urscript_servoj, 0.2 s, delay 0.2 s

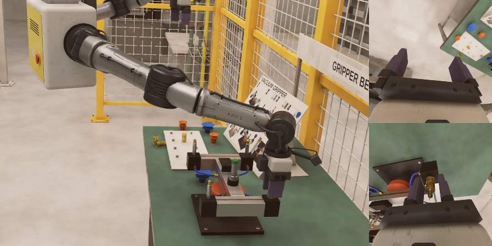R joints 67 79 -79 38 96 -80 -22, 354 -833 154, -1 0 -100, -34 -94 0, 34. L joints 96 35 -69 78 89 -115 43, 596 245 429, 0 0 -100, 0 -100 0, 94. Torso joints 368. Camera -401 -1733 740, 44 83 -34, 89 -45 6
servoj([1.1706, 1.3718, -1.3810, 0.6552, 1.6819, -1.3902, -0.3843]) # right
rq_move(164) # right
servoj([1.6739, 0.6091, -1.1959, 1.3529, 1.5617, -2.0124, 0.7579]) # left
rq_move(0) # left
set_torso([0.368])

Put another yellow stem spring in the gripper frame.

servoj([1.2626, 1.4448, -1.3398, 0.8062, 1.5921, -1.4953, -0.2940]) # right
servoj([1.6741, 0.6104, -1.1960, 1.3535, 1.5617, -2.0131, 0.7572]) # left
